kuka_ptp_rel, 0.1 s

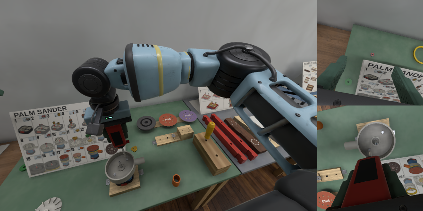R joints 129 6 -95 90 108 -87 80, 438 41 259, 1 -1 -100, -5 100 -1, 42. L joints 137 55 -102 70 -88 71 15, 653 464 369, 56 0 -83, 0 -100 0, 78. Torso joints 454. Base. Head -16 36. Camera 169 -24 564, 77 -22 -59, -28 -96 0

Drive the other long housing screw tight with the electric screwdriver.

R: PTP_REL {A1 -0.22, A2 0.12, A3 -0.14, A4 0.24, A5 -0.24, A6 0.20, A7 0.09}
R: GRIP(27.8)
